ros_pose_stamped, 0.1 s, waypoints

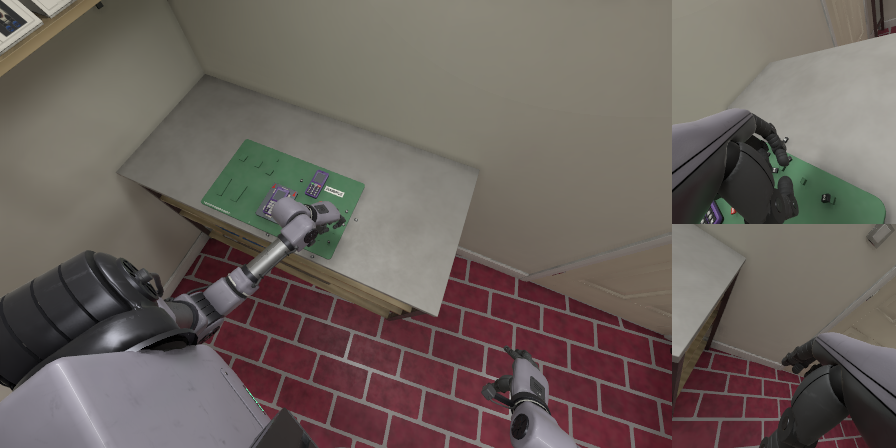R 428 -319 131, 0 0 -100, 100 0 0, 96, tips 15 -12 123, 26 105 124, 5 106 125, -16 106 122, -40 102 103. L 418 278 67, 0 -7 -100, -97 22 -2, 3, tips 16 -33 109, 22 -59 109, 5 -43 74, -11 -40 66, -27 -38 60. Base. Head 45 68. Camera 201 40 889, 27 27 -92, 70 -71 0
right_pose: {position: {x: 0.4280, y: -0.3190, z: 0.1306}, orientation: {x: 0.708, y: 0.707, z: -0.002, w: 0.000}}
right_gripper: {position: 0.0960}
right_thumb: {thumb_x: 0.0150, thumb_y: -0.0120, thumb_z: 0.1231}
right_index: {index_x: 0.0259, index_y: 0.1055, index_z: 0.1244}
right_middle: {middle_x: 0.0050, middle_y: 0.1062, middle_z: 0.1253}
right_ring: {ring_x: -0.0161, ring_y: 0.1062, ring_z: 0.1217}
right_little: {little_x: -0.0397, little_y: 0.1020, little_z: 0.1032}
left_pose: {position: {x: 0.4176, y: 0.2782, z: 0.0672}, orientation: {x: 0.622, y: -0.782, z: 0.028, w: 0.020}}
left_gripper: {position: 0.0034}
left_thumb: {thumb_x: 0.0158, thumb_y: -0.0329, thumb_z: 0.1085}
left_index: {index_x: 0.0220, index_y: -0.0591, index_z: 0.1094}
left_middle: {middle_x: 0.0050, middle_y: -0.0435, middle_z: 0.0742}
left_ring: {ring_x: -0.0113, ring_y: -0.0401, ring_z: 0.0661}
left_little: {little_x: -0.0271, little_y: -0.0377, little_z: 0.0598}
base: {forward: 0.0000, left: 0.0000, turn_left: 0.000}
head: {pan: 0.777, tilt: 1.181}

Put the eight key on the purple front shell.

right_pose: {position: {x: 0.4280, y: -0.3188, z: 0.1307}, orientation: {x: 0.705, y: 0.709, z: 0.004, w: -0.003}}
right_thumb: {thumb_x: 0.0150, thumb_y: -0.0119, thumb_z: 0.1231}
right_index: {index_x: 0.0259, index_y: 0.1054, index_z: 0.1244}
right_ring: {ring_x: -0.0161, ring_y: 0.1062, ring_z: 0.1218}
left_pose: {position: {x: 0.4806, y: 0.2668, z: 0.0583}, orientation: {x: 0.770, y: -0.638, z: 0.023, w: 0.012}}
left_gripper: {position: 0.0029}
left_thumb: {thumb_x: 0.0158, thumb_y: -0.0328, thumb_z: 0.1086}
left_index: {index_x: 0.0221, index_y: -0.0593, index_z: 0.1096}
left_middle: {middle_x: 0.0050, middle_y: -0.0435, middle_z: 0.0751}
left_ring: {ring_x: -0.0113, ring_y: -0.0401, ring_z: 0.0666}
left_little: {little_x: -0.0271, little_y: -0.0377, little_z: 0.0602}
base: {forward: 0.0000, left: 0.0002, turn_left: 0.000}
head: {pan: 0.765, tilt: 1.181}
